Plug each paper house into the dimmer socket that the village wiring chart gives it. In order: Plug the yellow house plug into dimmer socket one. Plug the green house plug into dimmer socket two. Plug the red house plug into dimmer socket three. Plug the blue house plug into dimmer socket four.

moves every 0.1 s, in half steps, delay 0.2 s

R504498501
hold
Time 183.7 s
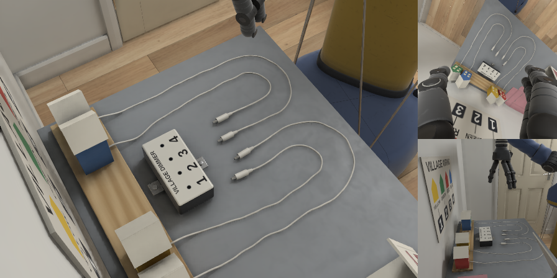C559 R498625379500600500588500453152t500408677i515590678m485590678e446532475

hold
R501496501
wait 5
R506500500t500501500i500499500m500499500
R507508495500502500500t500509500i500491500m500491500e506492497
R511522488500506500500t500512500i500488500m500488500e515480492
R519540479501510499500t500511500i500489500m500489500e525474482
R525558472501514499500t500509499i500490499m500490499e527480467
R527572465501518499500t500507500i500489500m500489500e516502452
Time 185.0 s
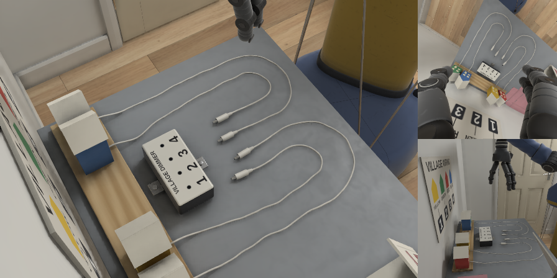C559 R498627378500600501587500451143t500416677i515582679m485582679e448530473

R529582462501518499500t500506500i500489500m500489500e501532439
R531588460500520497500t500506500i500489500m500489500e495550437
R531588460500520497500t500507500i500489500m500489500e497554435
R531584460500520497500t500507500i500489500m500489500e498554436
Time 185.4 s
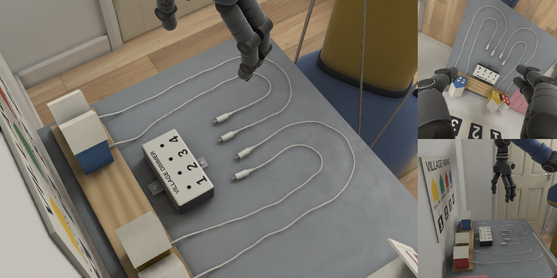C559 R503642371501600503581501441120t500426677i515569678m485569678e452529463

R532584462500520497500t500508500i500489500m500489500e498558436
R532586462500520497500t500508500i500489500m500489500e501562436
R531586460500518497500t500509500i500488497m500488497e504564439
R529586462501518499500t500509499i500488491m500488491e505564440
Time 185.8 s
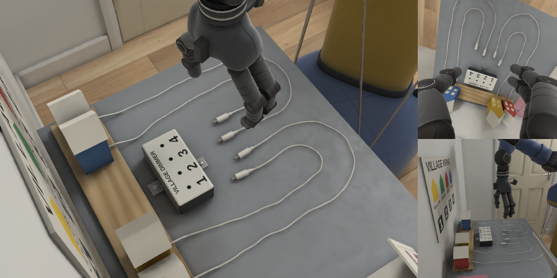C559 R509661362504600504571500430099t500434677i515556678m485556678e453539448

R527582465500518497500t500509500i500488486m500488486e504562447
R524576473500516497500t500509500i500488485m500488485
R516568482500514497500t500512493i500489490m500489490
R510558492499510499500t500512489i500490495m500490495
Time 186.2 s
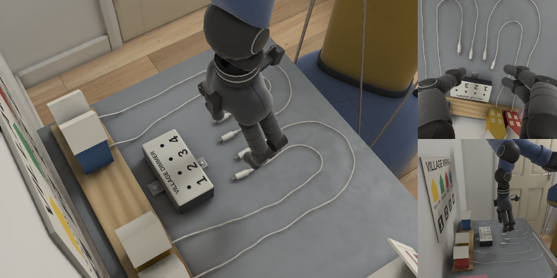C559 R515679354506600506561501421073t500445676i515540670m485540670e455551435

R506550497500508500500t500512485i500491499m500491499
R503538500500506500500t500512487i500494499m500494499e497530489
R503528500t500509492i500495500m500495500e498520493
R501514501t500507497i500495500m500495500
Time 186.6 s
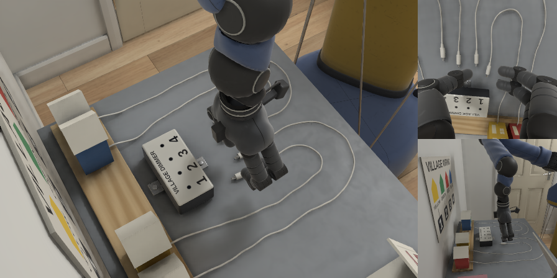C559 R517692351508600506555501416045t500460666i515528660m485528660e455561429

R501506501t500505500
Rt500505500i500497500m500497500
Rt500507500
R504498501
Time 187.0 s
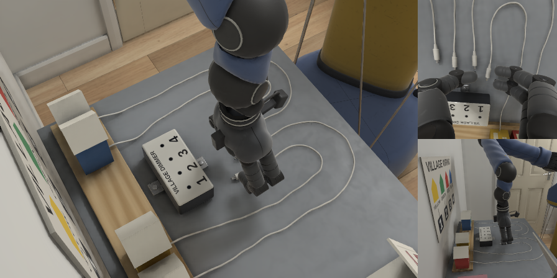C559 R517697351508600506553500416029t500470659i515522660m485522660e455563428

Rt500505500
Rt500500499i500498499m500498499
Rt500503498i500496498m500496498
Rt500501499i500499499m500499499
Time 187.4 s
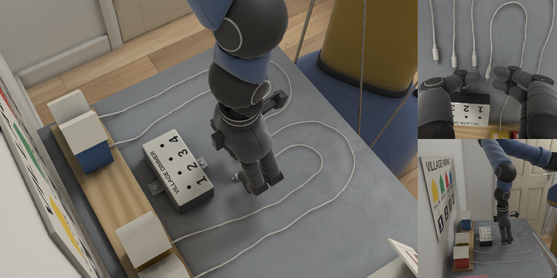C559 R517697351508600506553500416021t500477659i515520660m485520660e455564428

Rt500501501i500501501m500501501
R504496501
R504494501t500500501
Ri500501500m500501500
